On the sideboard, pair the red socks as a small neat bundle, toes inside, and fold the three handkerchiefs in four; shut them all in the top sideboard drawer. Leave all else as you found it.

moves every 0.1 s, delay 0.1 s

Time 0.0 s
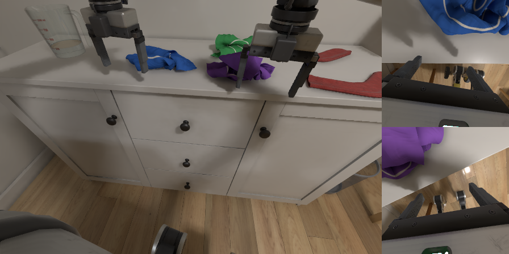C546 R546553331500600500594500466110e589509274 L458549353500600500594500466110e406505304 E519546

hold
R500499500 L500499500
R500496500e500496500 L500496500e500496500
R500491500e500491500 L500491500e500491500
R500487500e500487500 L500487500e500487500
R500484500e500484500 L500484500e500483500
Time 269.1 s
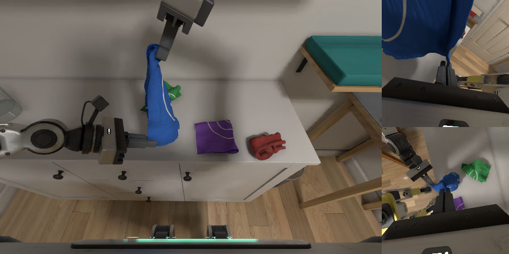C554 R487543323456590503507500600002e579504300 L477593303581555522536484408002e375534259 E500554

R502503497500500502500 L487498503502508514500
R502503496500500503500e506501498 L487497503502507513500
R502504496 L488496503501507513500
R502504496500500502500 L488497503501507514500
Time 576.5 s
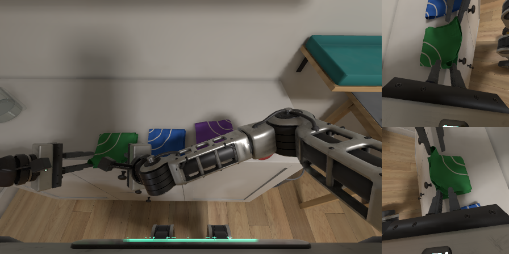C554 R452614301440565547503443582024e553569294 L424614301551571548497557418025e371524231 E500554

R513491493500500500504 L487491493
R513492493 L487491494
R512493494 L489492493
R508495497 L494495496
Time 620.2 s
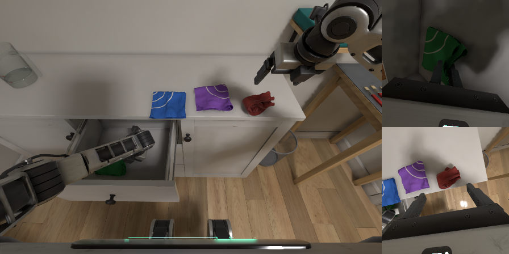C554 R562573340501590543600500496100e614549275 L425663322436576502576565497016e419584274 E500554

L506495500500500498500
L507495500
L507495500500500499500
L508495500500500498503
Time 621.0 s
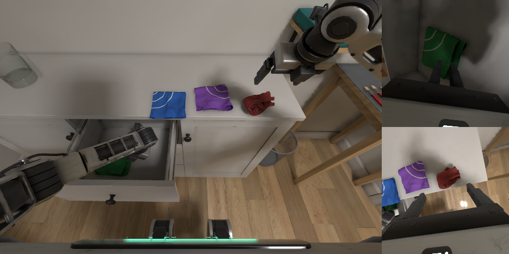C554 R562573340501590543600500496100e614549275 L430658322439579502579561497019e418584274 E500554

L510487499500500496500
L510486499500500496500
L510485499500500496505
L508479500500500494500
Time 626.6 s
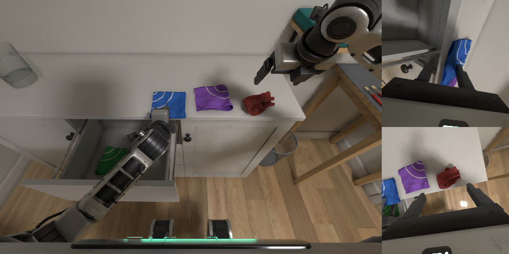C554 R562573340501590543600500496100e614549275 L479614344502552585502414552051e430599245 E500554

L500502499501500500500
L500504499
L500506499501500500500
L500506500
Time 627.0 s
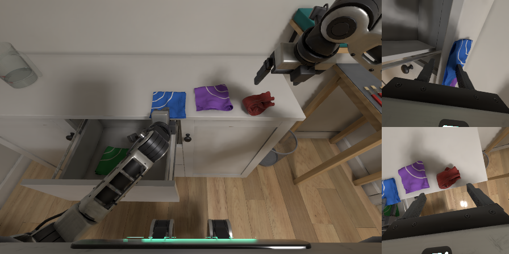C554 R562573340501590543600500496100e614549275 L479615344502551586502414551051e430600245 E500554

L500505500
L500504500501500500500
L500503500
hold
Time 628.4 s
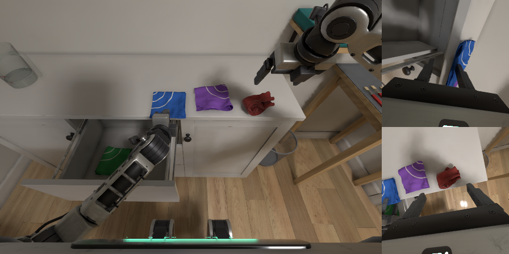C554 R562573340501590543600500496100e614549275 L480617344502550587501413550051e430600243 E500554

L499501494
L500501495
L500501495
L500501494
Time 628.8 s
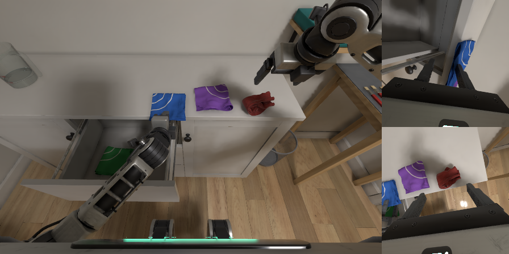C554 R562573340501590543600500496100e614549275 L479617342502550587501413550051e430600241 E500554

L500501494
hold
L500501499
hold
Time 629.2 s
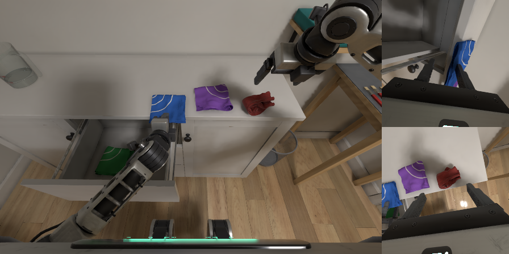C554 R562573340501590543600500496100e614549275 L479617340503550587501413550051e429600239 E500554

hold
L500499500501500500492
L500497501503500500485
L500499501503500500500e496499500
L500499501503500500493e496499500
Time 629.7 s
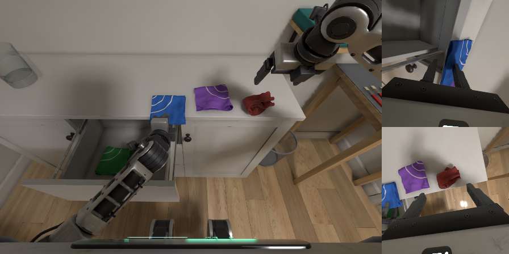C554 R562573340501590543600500496100e614549275 L479616340503547588501412547037e429600239 E500554

L499497502503500500500e498500499
L499496503504500500493
L500495502504500500500
L500496502503500500495
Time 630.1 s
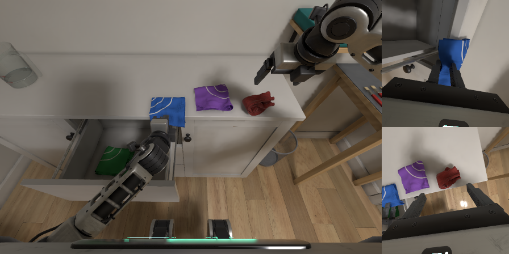C554 R562573340501590543600500496100e614549275 L479615340503542590501409542023e428600238 E500554

L500496502503500500500
L500497501503500500493
L500497501503500500500
L500496501503500500496
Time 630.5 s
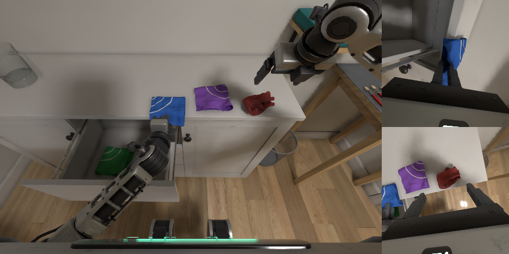C554 R562573340501590543600500496100e614549275 L479613340503538592501408538011e429600237 E500554

L500496501503500500500
L500497501502500500495
L500498500501500500500
L500499500
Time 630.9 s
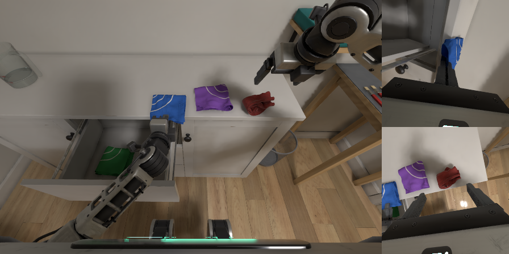C554 R562573340501590543600500496100e614549275 L479612341503535594501406535003e429600237 E500554

hold
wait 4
L500500500501500500510
L500500499501500500517
L500501499501500500500
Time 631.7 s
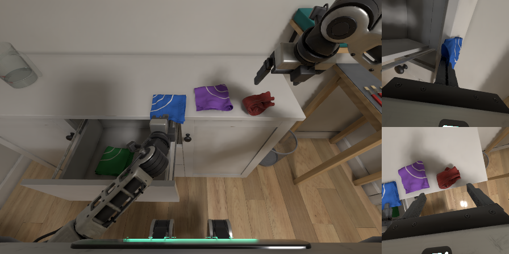C554 R562573340501590543600500496100e614549275 L479611341503534594501406534003e429600236 E500554

L500501499502500500511
L500501500502500500500
L500501500502500500510
L500501500503500500500
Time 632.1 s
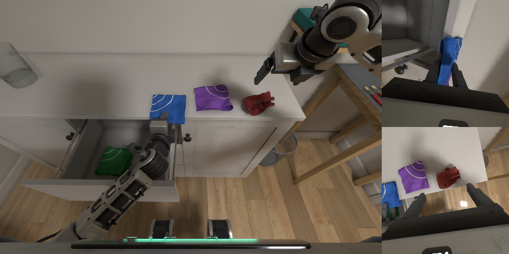C554 R562573340501590543600500496100e614549275 L479612340503532595501405532031e429600235 E500554

L500501500503500500511
L500501500503500500500
L500501500503500500510e505501493
L500501500503500500500e508501491
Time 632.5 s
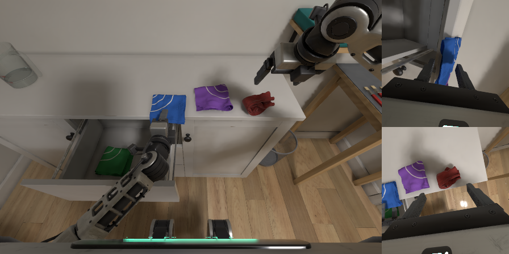C554 R562573340501590543600500496100e614549275 L479612341503528596501404528052e430600234 E500554

L500501500503500500500e508501491
Le505501495
hold
L500499500
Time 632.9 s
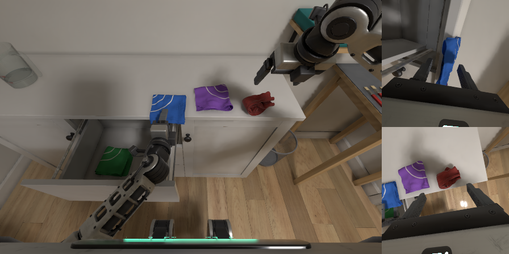C554 R562573340501590543600500496100e614549275 L479613340503524597501403524062e433601231 E500554

hold
hold
hold
L500500500500502507500
L500500500500504514500
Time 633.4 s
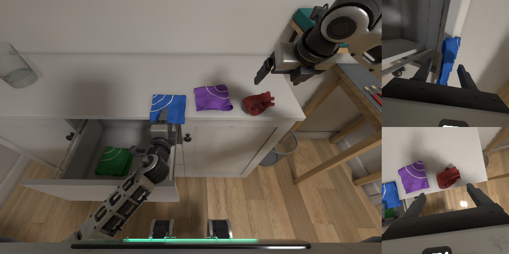C554 R562573340501590543600500496100e614549275 L479613340503524597501403524062e433601231 E500554

L500500499501504517500
L500500499501504517500
L500500499500504517500
L500500500500504517500e490498509
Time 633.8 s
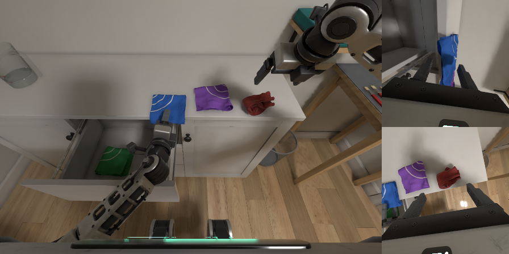C554 R562573340501590543600500496100e614549275 L479613340503524597524406522062e430600233 E500554

L500500499500505517500
L499500499500505517500
L500500499501504517500
L500500500501504516500
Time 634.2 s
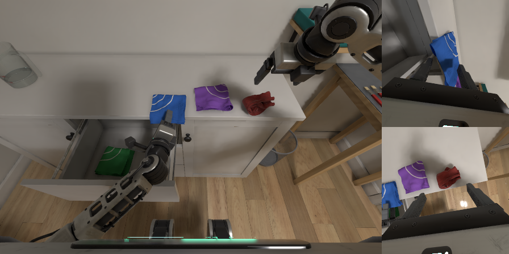C554 R562573340501591543600500496100e614549275 L479612340504524597549415519062e426599236 E500554

L500500500500502510500
hold
hold
L500500500500500500500
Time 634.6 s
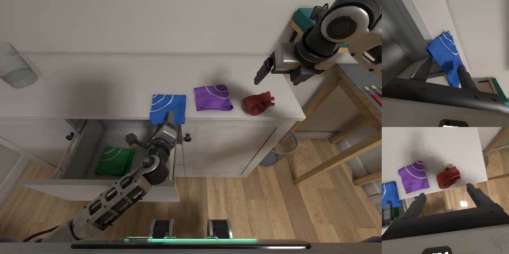C554 R562573340501590543600500496100e614549275 L479612340503524597562423517062e425599237 E500554

L500500500499500499500
L500501501497499494500
L499501503494498487500
L499501504493497484500e501500503
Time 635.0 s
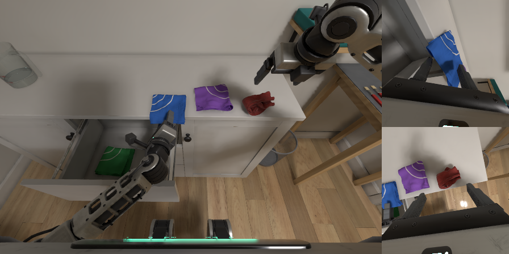C554 R562573340501590543600500496100e614549275 L479613340504527596557420520062e425599237 E500554

L499501504492497484500e501500504
L499501503492496484500e501500504
L499501503492496484500
L500501504493497484500
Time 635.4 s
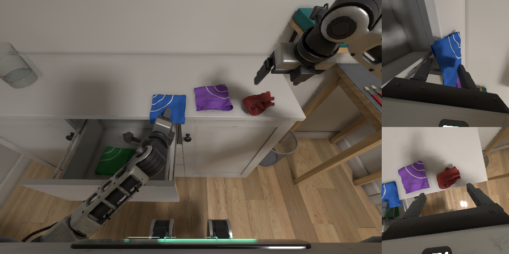C554 R562573340501590543600500496100e614549275 L479613341506537593535412533062e425599239 E500554

L499501504493497484500
L499501503492497484500
L499502503493497485497
L499504503495498491500
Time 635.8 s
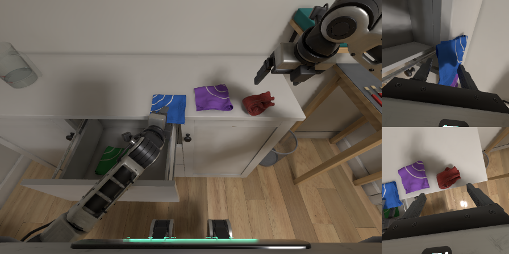C554 R562573340501590543600500496100e614549275 L478614343512545588512411544062e426599240 E500554

L500506501496500497500
L500506501496500500500
L499507501497500501500
L500507500497500501500
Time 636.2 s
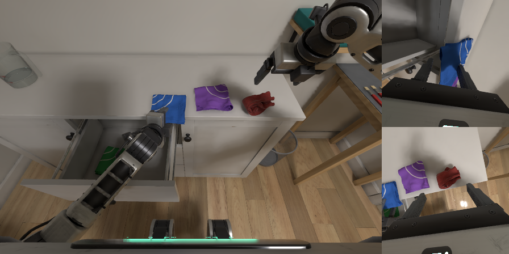C554 R562573340501590543600500496100e614549275 L478616344513550586507413550059e426599241 E500554

L500507500497500501500e498499505
hold
hold
L500501498
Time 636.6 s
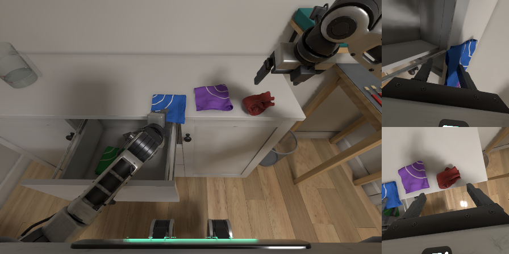C554 R562573340501590543600500496100e614549275 L478618344513553584508415552059e426599243 E500554

L500501496
L500501495
L500501495
L500501496
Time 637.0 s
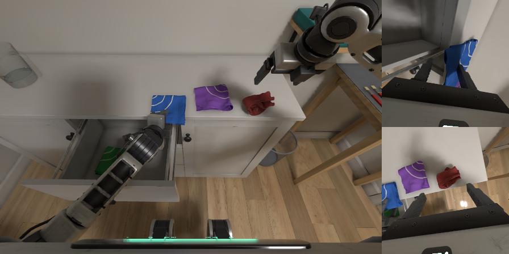C554 R562573340501590543600500496100e614549275 L478618342513552584508415552059e425599241 E500554

L500501496
L500501495
L499501495
hold
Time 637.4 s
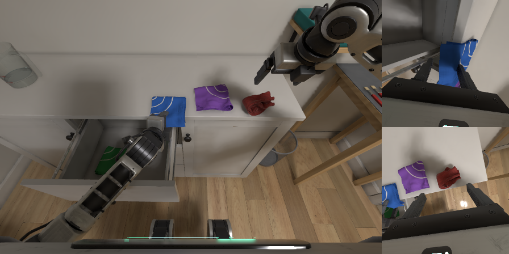C554 R562573340501590543600500496100e614549275 L478618340513552584508415552059e425599240 E500554

hold
hold
hold
hold
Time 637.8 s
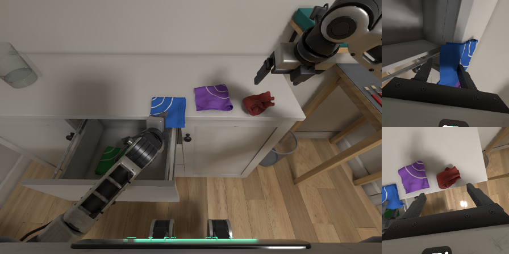C554 R562573340501590543600500496100e614549275 L478618340513552584508415552059e425599239 E500554

hold
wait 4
L501499502504500499500
L502496505508500499503
L502494506511500498500
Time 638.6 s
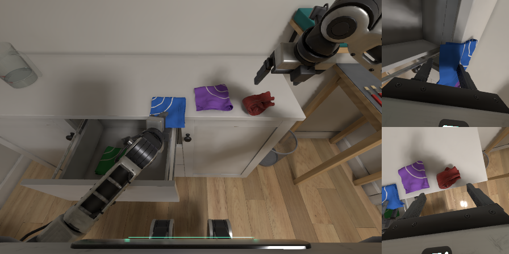C554 R562573340501590543600500496100e614549275 L478618340513551585508414550059e425599238 E500554

L501493507511500498500
L501494506511500499500
L501494506510500499497e508501493
L501495503507500499500e505501494
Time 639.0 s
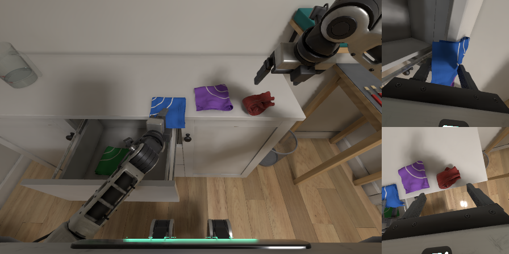C554 R562573340501590543600500496100e614549275 L479615343514536592506407536062e428600234 E500554

L500496500504500499494e502501496
L500496499503500499500e501500496
L500496499503500500495
L500496499502500500500
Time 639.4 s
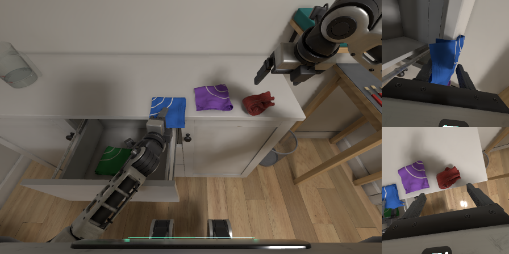C554 R562573340501591543600500496100e614549275 L479614344515529595504404528055e429600232 E500554

L500497498502500500492
L499497498
L499498499501500500492
L499498499501500500500
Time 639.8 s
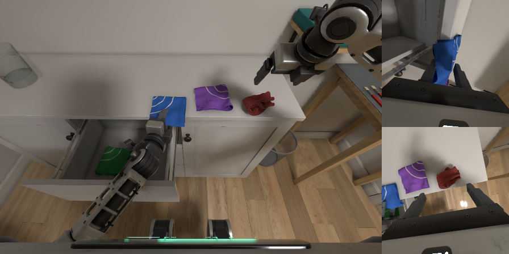C554 R562573340501590543600500496100e614549275 L479612343515526595504403526042e430600231 E500554

L500499498501500499492
L500499498
L500499498501500500490
L500499498501500500492
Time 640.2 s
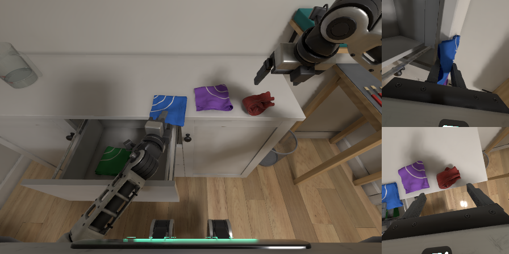C554 R562573340501590543600500496100e614549275 L479612342515525596503403524026e430600230 E500554

L500500498500500500493
hold
L500500498500500500493
L500500498500500500493
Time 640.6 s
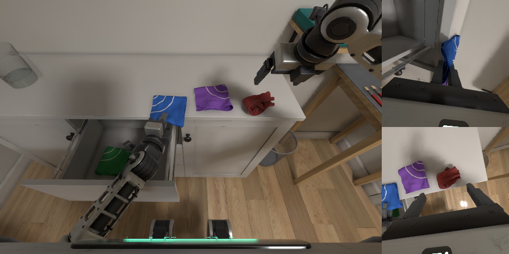C554 R562573340501590543600500496100e614549275 L479612341515524596504403524013e430600229 E500554

L500500498500500500494
L500500499500500500494
L500500499500500500494
hold
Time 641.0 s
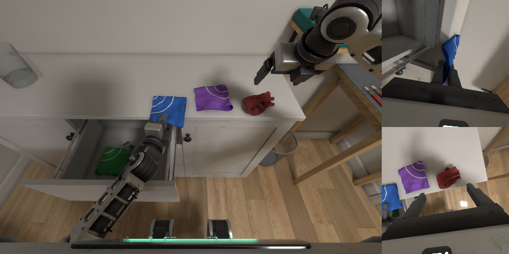C554 R562573340501590543600500496100e614549275 L479611341515524596504403524012e430600228 E500554

hold
hold
L499496501497500501500
L499493501494500501500
L499491501493500501500
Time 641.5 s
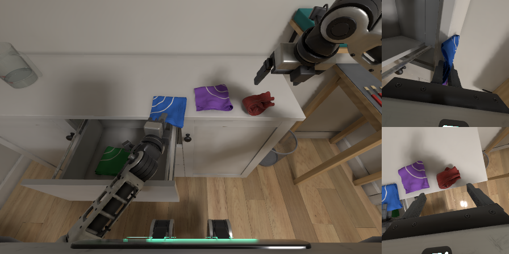C554 R562573340501590543600500496100e614549275 L478610341515527595504404526012e430600229 E500554

L500492500492500501500
L500491501492500501500
L500491501492500501500
L500492500493500501500
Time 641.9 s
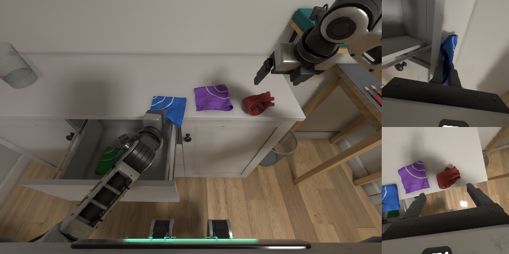C554 R562573340501590543600500496100e614549275 L478607341514538592506407537012e426599235 E500554

L500492500493500501500e496498516
L500491501493500501500
L500491501493500501500
L500495500495500501500
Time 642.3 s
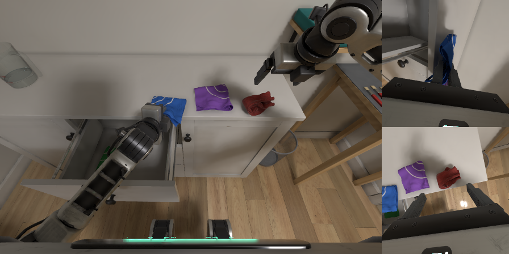C554 R563573340501591543600500496100e614549274 L478603341514547587507412547012e424598242 E500554

hold
hold
hold
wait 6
L499494500496500500500
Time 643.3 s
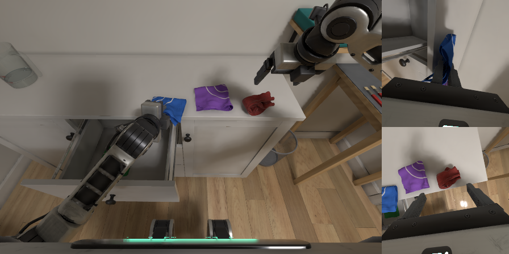C554 R562573340501590543600500496100e614549275 L478602341513550586508413549012e425598244 E500554

L498489499492500501500
L498487499490500502500
L499488499489500502500
L499488499489500501500
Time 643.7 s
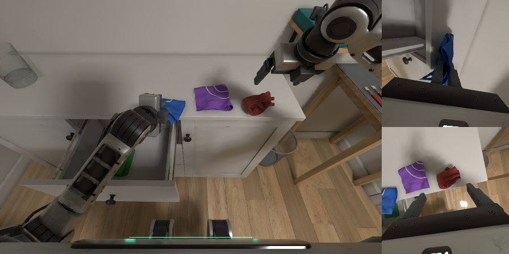C554 R562573340501590543600500496100e614549275 L478598341512560579509420559012e426598249 E500554

L498488498490500501500
L498488498490500502500
L499487498490500502500e507493525
L499487499490500501500
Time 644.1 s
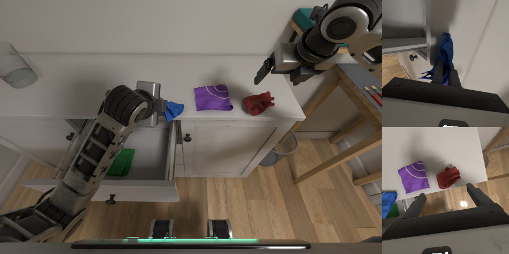C554 R562573340501590543600500496100e614549275 L477593340511571569511430570012e430596258 E500554

L497489499490501502500
L493492497492505504500
L489495495494508505500
L487497494495510506500
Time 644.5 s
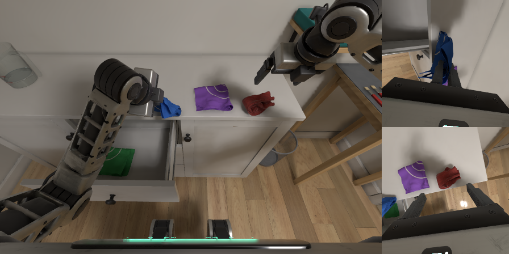C554 R562573340501590543600500496100e614549275 L475588339510580559518440578012e432593268 E500554

L487497494495511506500
L487497494495512506500
L487497494494512506500
L486497494494511506500
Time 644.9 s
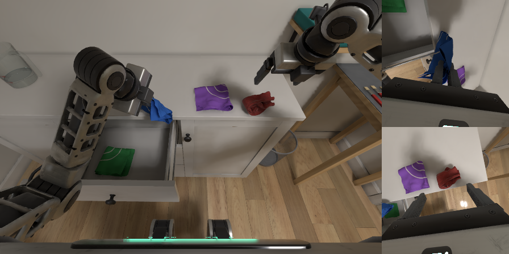C554 R562573340501590543600500497100e614549275 L469587336512585551536449578012e427590270 E500554

L486497494495511506495e480488507
L487498494495511506495e474484507
L487497494495511506495e473482508
L487497494495511506500e475481507
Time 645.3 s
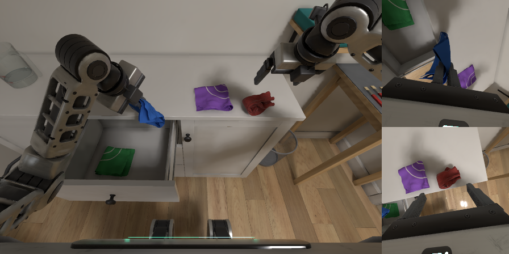C554 R562573340501590543600500497100e614549275 L463586334512590542553458574010e419585273 E500554

L487497494495511506500e476481506
L487497494494511506500e477480505
L487498494494511506500e478479505
L487497494495511506500e479479504
